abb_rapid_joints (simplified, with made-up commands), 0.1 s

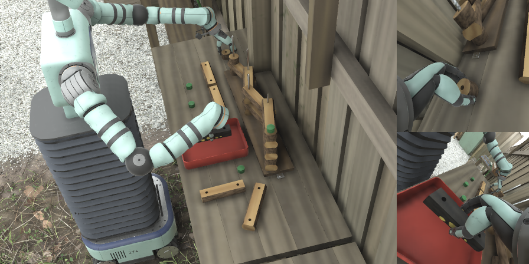R joints 29 52 -17 94 124 -105 -32, 439 -276 74, 0 0 -100, 0 100 0, 38, tips 14 11 105, 21 62 105, 6 62 105. L joints 50 38 -36 61 83 -62 -3, 624 232 19, 0 0 -100, -82 58 0, 33, tips 13 -12 104, 20 -58 105, 5 -58 105. Torso joints 298. Base. Camera 285 -1520 1372, 6 70 -72, 97 -20 -11
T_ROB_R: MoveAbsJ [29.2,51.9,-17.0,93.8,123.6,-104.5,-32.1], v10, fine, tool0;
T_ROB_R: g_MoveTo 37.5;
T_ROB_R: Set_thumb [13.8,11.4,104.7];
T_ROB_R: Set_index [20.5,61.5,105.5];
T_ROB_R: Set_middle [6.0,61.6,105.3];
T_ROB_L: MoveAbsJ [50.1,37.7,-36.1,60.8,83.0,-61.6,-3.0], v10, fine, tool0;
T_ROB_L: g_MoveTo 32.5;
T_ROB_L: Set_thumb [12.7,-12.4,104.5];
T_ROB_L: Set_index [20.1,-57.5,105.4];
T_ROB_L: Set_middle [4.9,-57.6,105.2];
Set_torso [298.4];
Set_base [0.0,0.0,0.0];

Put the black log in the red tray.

T_ROB_R: MoveAbsJ [28.5,50.3,-17.2,92.1,121.7,-103.8,-34.2], v80, fine, tool0;
T_ROB_R: g_MoveTo 22.9;
T_ROB_R: Set_thumb [15.8,37.5,98.7];
T_ROB_R: Set_index [18.5,48.0,102.0];
T_ROB_R: Set_middle [5.0,50.1,101.8];
T_ROB_L: g_MoveTo 17.6;
T_ROB_L: Set_thumb [13.8,-35.3,99.5];
T_ROB_L: Set_index [18.5,-47.0,102.5];
T_ROB_L: Set_middle [5.3,-47.6,101.8];
Set_base [0.1,0.1,0.0];
